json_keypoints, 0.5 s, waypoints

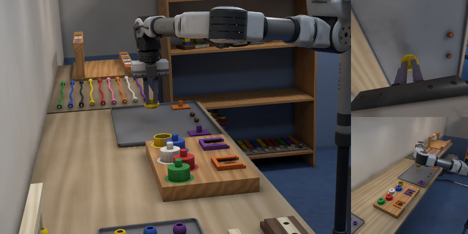R 739 -183 81, 1 0 -100, -100 -1 -1, 14. Base. Camera 920 1574 481, -14 -96 -25, -99 16 -5
{"arm": {"points": [737.8, -183.3, 200.6, 756.0, -182.7, 80.7, 721.6, -183.0, 80.4]}, "base": [0.0, 0.0, 0.000]}

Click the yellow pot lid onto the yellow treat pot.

{"arm": {"points": [745.0, 20.1, 225.8, 759.0, 21.4, 105.8, 731.6, 21.2, 105.7]}, "base": [-0.1, 0.0, 0.000]}
